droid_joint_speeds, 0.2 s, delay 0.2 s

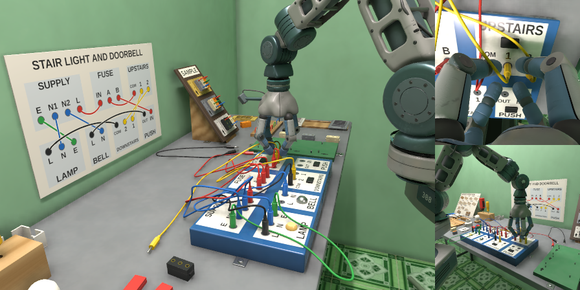R joints -5 76 25 106 0 49 93, 348 -351 86, 0 0 -100, -97 -26 0, 29, tips 0 -24 158, 28 0 159, 0 24 158, -24 0 158. Torso joints 573. Base. Camera 651 449 396, -16 -93 -33, -98 18 -5

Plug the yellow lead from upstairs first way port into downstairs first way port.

[0.00, -0.16, -0.24, -0.21, 0.00, 0.45, 0.16, 0.82, 0.000, 0.000, 0.000, -0.011, 0.000, -0.002, 0.000, 0.000, 0.000, 0.000, 0.000, 0.000, 0.000, 0.000, 0.000, 0.00]
